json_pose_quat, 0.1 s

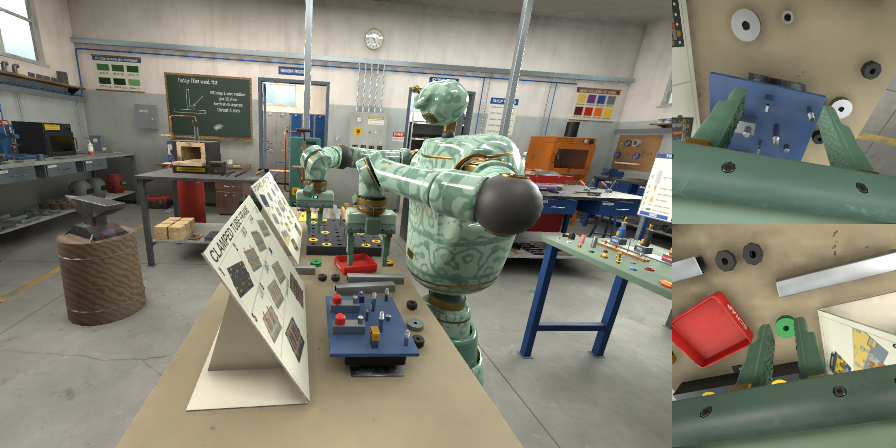R 484 41 985, 0 1 -100, 100 -1 0, 20. L 359 286 986, 0 1 -100, -100 1 0, 69. Base. Camera 496 958 1264, -8 -96 -27, -100 7 5
{"right": {"position": [0.484, 0.041, 0.985], "rotation": [0.004, -0.711, -0.703, -0.002], "gripper": 0.020}, "left": {"position": [0.359, 0.286, 0.986], "rotation": [0.004, -0.704, 0.710, 0.005], "gripper": 0.069}, "base": [0.000, 0.000, 0.000]}

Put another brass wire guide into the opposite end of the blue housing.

{"right": {"position": [0.484, 0.040, 0.985], "rotation": [0.005, -0.711, -0.703, -0.002]}, "left": {"position": [0.359, 0.285, 0.987], "rotation": [0.005, -0.705, 0.710, 0.005]}, "base": [0.009, -0.066, 0.000]}
